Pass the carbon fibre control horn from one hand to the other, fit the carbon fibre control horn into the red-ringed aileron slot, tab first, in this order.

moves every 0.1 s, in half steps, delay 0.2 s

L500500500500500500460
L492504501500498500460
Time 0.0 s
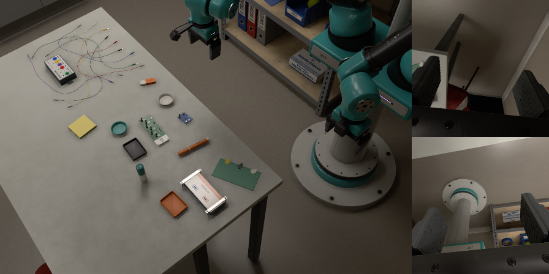C555 R491754517500600500437500577094 L591766428500600500563500423094

L480510503500496500460
L461522506500490500460
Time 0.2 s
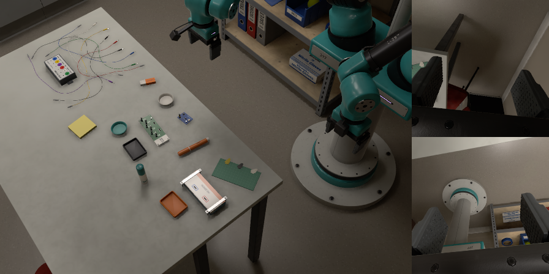C555 R491754517500600500437500577094 L591766428499600500563500423084

L440534508499484502460
L421546509497480500460
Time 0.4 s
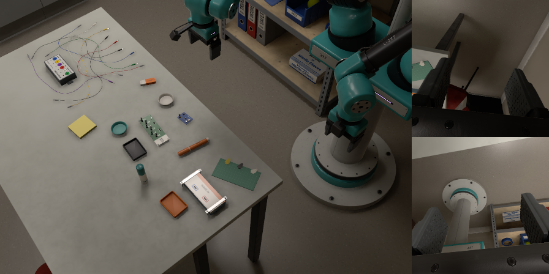C555 R491754517500600500437500577094 L588767429500600500565500424066

L413550511497478500462
L409552513499476502500
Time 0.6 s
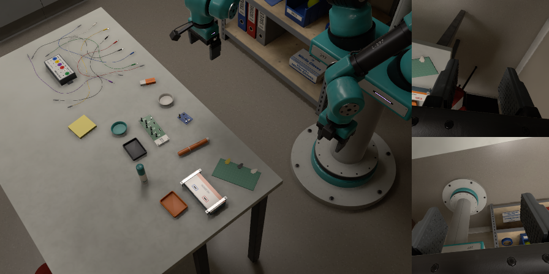C555 R491754517500600500437500577094 L580772430499600499570500429048

L409550513499476502500
L408550514498476503500
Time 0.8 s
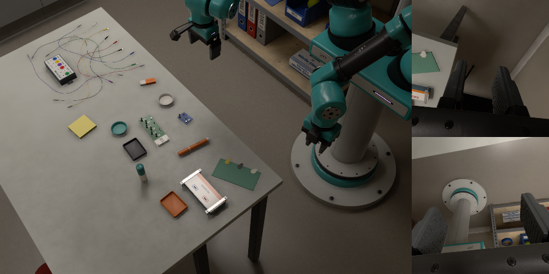C555 R491754517500600500437500577094 L571777431500600498576499435030

L408552514498476503500
L409552513499476502500
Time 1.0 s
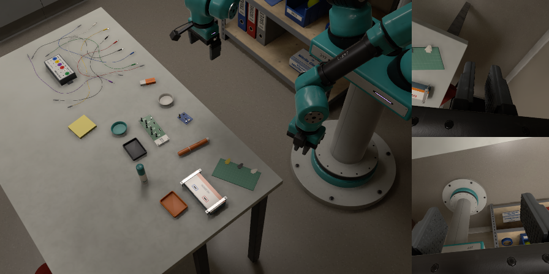C555 R491754517500600500437500577094 L561783432499600498582499442015

L407552511497476500500
L410550511496478502500
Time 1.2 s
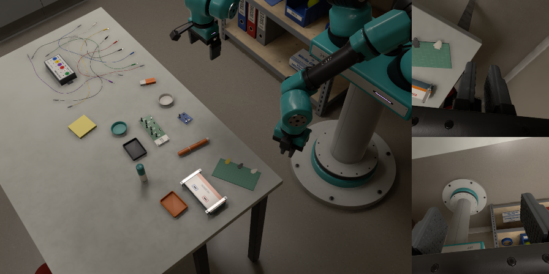C555 R491754517500600500437500577094 L551789434499600497587500450015

L410552511498478503500
L417552511499480502500
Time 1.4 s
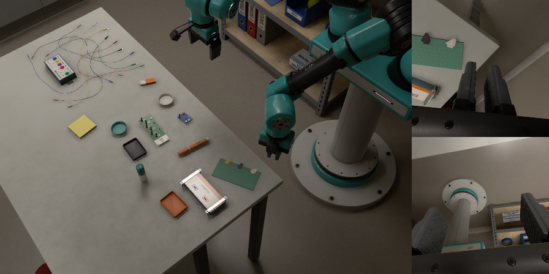C555 R491754517500600500437500577094 L541794435499600496591499458015

L423554510499486502500
L437552508499492502500
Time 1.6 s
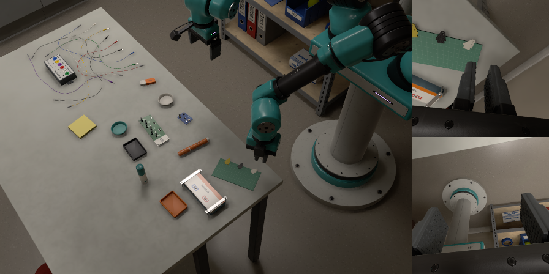C555 R491754517500600500437500577094 L531800436499600496594500466015

L451550506
L465540504
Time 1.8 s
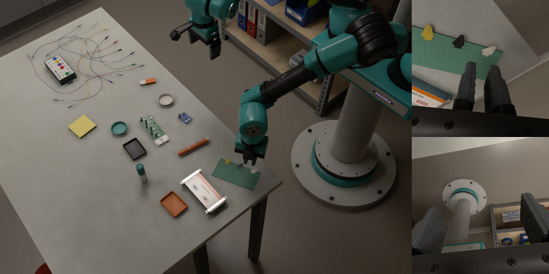C555 R491754517500600500437500577094 L523806437499600495595500470015

L476528502
L486516502
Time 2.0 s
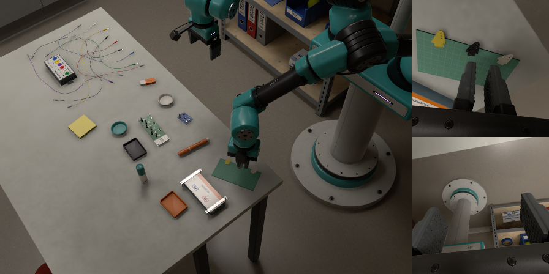C555 R491754517500600500437500577094 L518811438499600495596500471015

hold
hold
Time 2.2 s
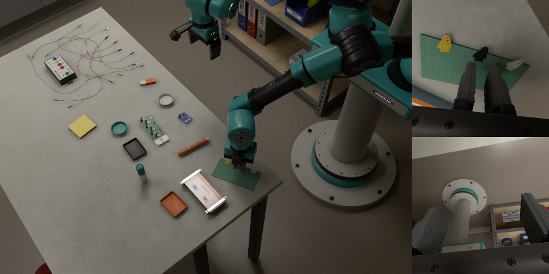C555 R491754517500600500437500577094 L516814438499600495596500471015

hold
L500504497
L498510493
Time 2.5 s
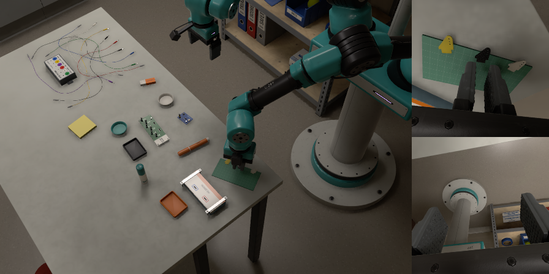C555 R491754517500600500437500577094 L516814438499600495596500471015

L495518489
L497522488
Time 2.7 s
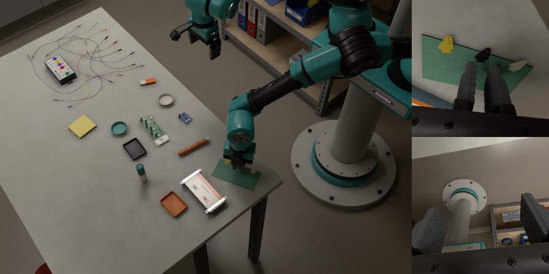C555 R491754517500600500437500577094 L516814438499600495596500471015

L497520488499498502500
L498514493
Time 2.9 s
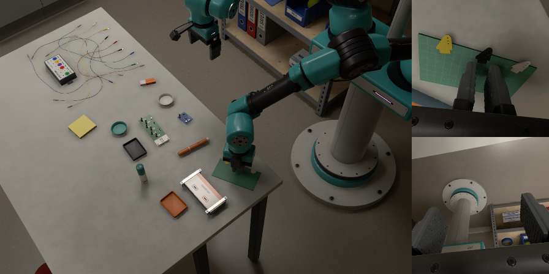C555 R491754517500600500437500577094 L515816437499600495596500471015

L500510497
hold
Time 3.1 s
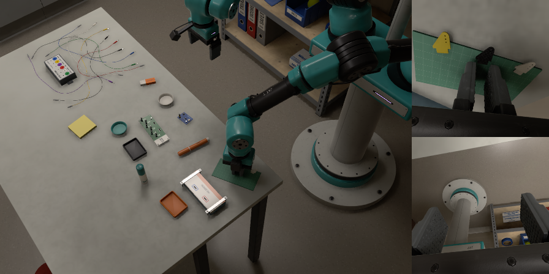C555 R491754517500600500437500577094 L515818435498600495596500472015

L500502500
L500500500500500500485
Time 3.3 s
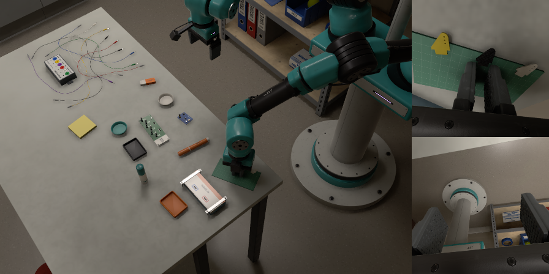C555 R491754517500600500437500577094 L515819435498600495596500472015

hold
hold
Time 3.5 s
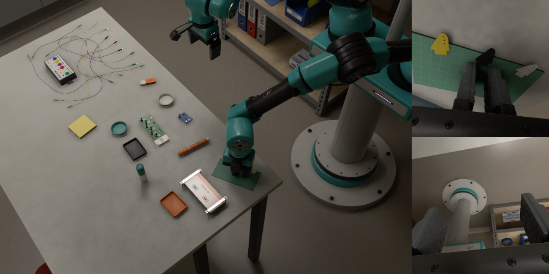C555 R491754517500600500437500577094 L515819435498600495596500472015

hold
hold
